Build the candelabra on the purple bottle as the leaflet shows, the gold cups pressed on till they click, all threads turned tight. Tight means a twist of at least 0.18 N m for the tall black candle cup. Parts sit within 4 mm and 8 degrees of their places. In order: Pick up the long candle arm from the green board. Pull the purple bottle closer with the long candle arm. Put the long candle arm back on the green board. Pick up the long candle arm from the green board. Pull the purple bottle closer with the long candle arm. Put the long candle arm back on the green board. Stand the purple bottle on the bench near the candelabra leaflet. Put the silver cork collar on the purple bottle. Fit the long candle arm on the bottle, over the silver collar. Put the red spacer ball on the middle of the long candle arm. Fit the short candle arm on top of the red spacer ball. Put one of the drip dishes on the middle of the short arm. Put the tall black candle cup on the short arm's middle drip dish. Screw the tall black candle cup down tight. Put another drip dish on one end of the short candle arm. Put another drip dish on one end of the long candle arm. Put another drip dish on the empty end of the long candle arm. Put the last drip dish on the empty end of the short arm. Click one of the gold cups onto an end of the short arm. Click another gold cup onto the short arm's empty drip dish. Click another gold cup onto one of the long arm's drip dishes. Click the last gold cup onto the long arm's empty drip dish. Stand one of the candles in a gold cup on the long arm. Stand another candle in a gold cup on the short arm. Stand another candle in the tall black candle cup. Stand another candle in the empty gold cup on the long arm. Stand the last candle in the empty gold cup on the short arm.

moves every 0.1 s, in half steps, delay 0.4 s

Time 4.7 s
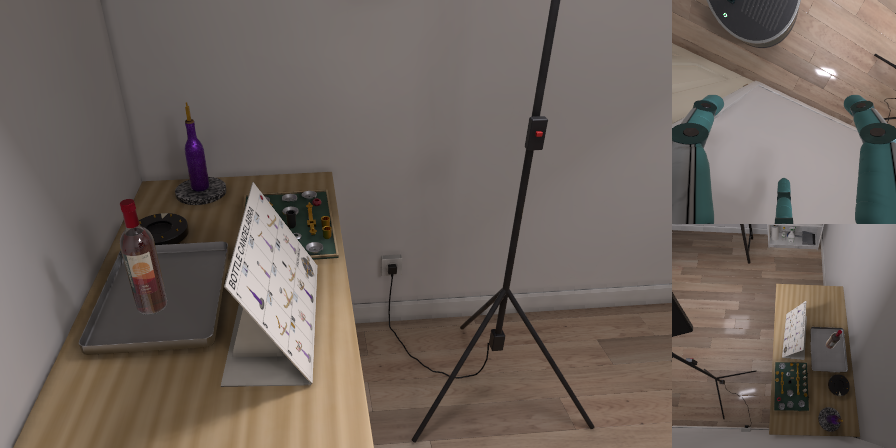C531 R858675703500600500400500500148t500416653i573542653m427542653e888604660

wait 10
R496498498500498500500
R476494493500488502500
R445486482498470506500
R409476465496450510500
R378466444494432514500
R355454423494414514500
R343442399496400512500
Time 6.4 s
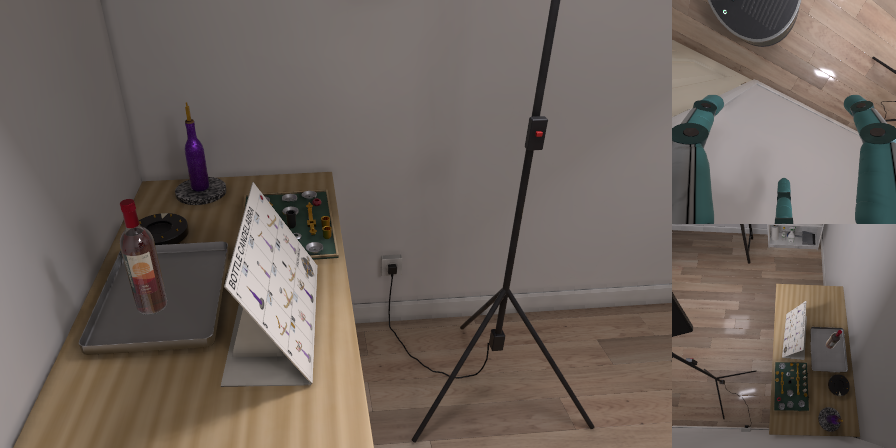C531 R854674702499600500400499494148t500416653i573542653m427542653e887603660

R342434374498392510500
R351430355502388506500
R365426345506386504500
R383426342510392502500
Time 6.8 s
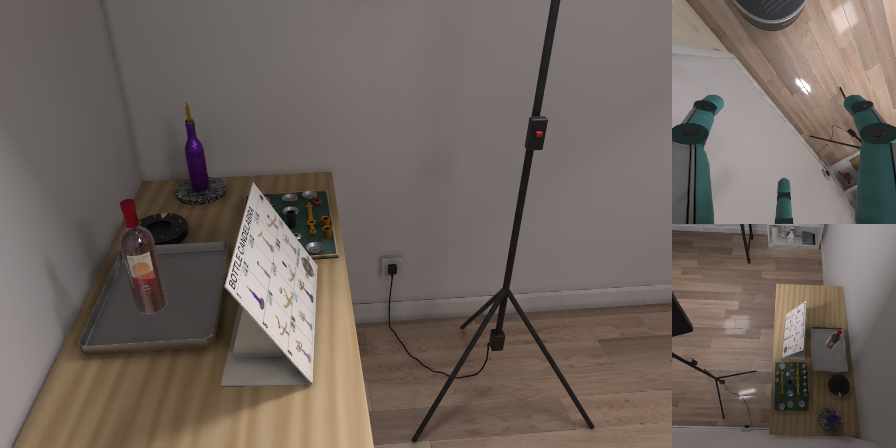C531 R828666689492599493417490445148t500416653i573542653m427542653e877598654

R403430349512402502500
R425436365512416500500
R446448392512432500500
R465462423510452502500
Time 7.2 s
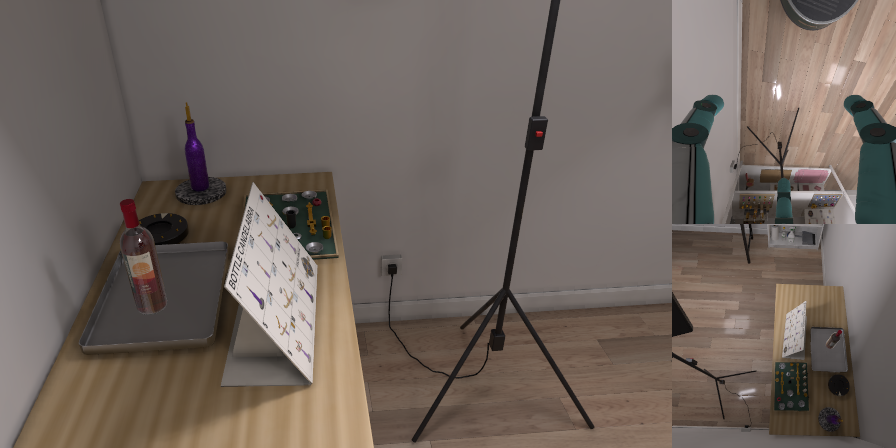C531 R798652659497599490483489402148t500416653i573542653m427542653e863589637

R482480455506474502500
R493490484
hold
R500500502498500500500
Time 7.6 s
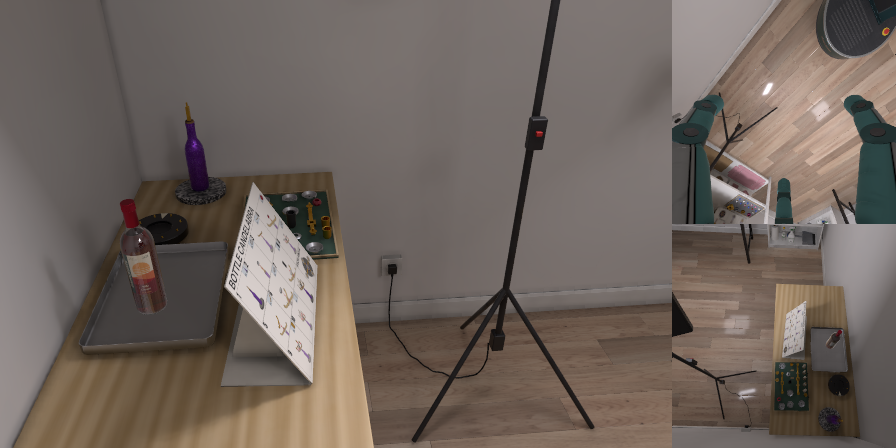C531 R784639633501600499539498408148t500416653i573542653m427542653e857581621

hold
B500500501
B500500508
B501500521
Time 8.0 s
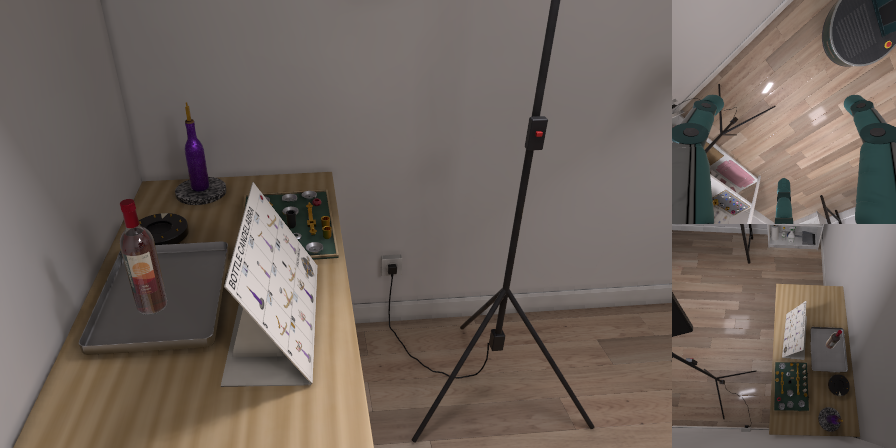C531 R783637629500600500545500411148t500416653i573542653m427542653e856581617

R500500498 B502500536
B503500550
R499500494 B503500561
B503500569
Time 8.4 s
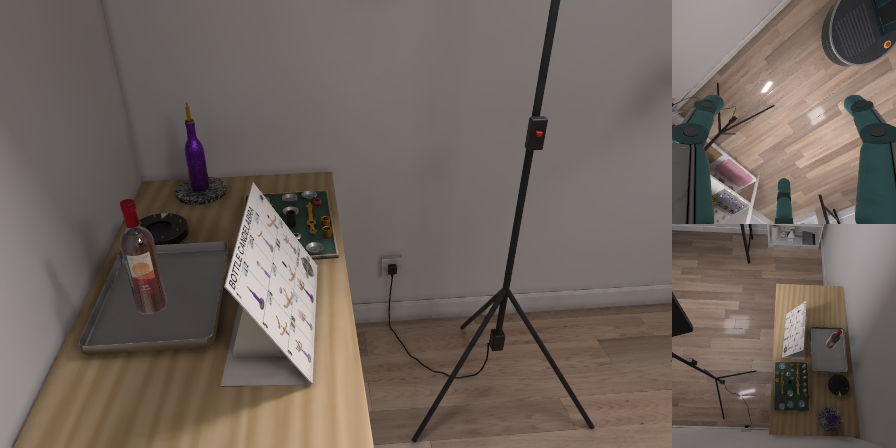C531 R782638627500600500547500411148t500416653i573542653m427542653e856581617

R501500496 B503500575
R502500498 B503500577
B504500577
B504500574
